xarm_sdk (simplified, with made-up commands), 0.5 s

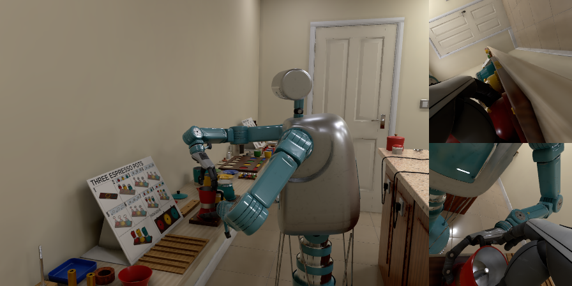R 438 80 154, 0 1 -100, -74 67 1, 87, tips 15 -4 124, 24 98 126, 6 98 125. L 433 84 40, 89 -29 -34, 27 96 -9, 65, tips 15 -7 125, 24 -89 125, 6 -85 125. Base. Camera -18 1403 551, 30 -94 -16, -95 -31 0
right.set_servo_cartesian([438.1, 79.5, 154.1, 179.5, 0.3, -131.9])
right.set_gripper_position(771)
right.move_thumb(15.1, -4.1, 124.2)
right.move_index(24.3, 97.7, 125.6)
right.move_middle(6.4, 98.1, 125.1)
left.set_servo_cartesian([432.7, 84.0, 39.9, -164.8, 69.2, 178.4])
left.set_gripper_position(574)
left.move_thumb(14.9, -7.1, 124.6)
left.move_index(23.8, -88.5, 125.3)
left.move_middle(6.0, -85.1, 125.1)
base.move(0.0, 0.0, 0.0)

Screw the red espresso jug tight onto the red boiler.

right.set_servo_cartesian([438.6, 79.7, 130.8, 179.9, 0.2, -125.7])
right.set_gripper_position(472)
right.move_thumb(15.2, 9.8, 124.3)
right.move_index(23.3, 89.1, 125.6)
right.move_middle(6.3, 88.2, 125.1)
left.set_servo_cartesian([433.0, 83.7, 39.6, -164.5, 69.1, 178.7])
left.set_gripper_position(442)
left.move_thumb(20.2, -48.1, 115.5)
left.move_index(22.0, -67.1, 123.5)
left.move_middle(5.4, -65.9, 120.2)
base.move(-0.1, 0.0, 0.0)
